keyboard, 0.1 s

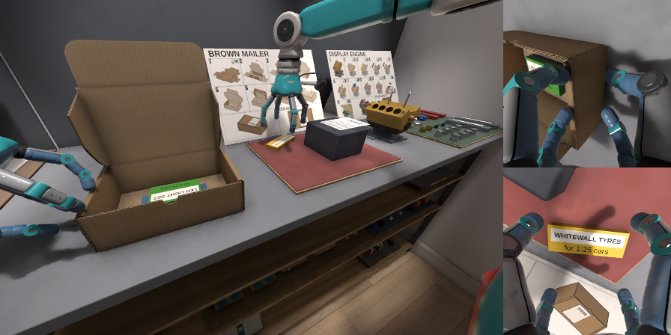R 95 167 533, 1 100 0, -97 0 -23, 108, tips 0 -61 124, 61 0 124, 0 61 123, -61 0 124. L -256 178 190, 55 80 23, -27 42 -87, 51, tips 0 32 123, 32 0 123, 0 -32 123, -32 0 123. Base. Head -35 31. Camera 248, 0 52 85, 100 0 0

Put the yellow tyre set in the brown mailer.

R> a1
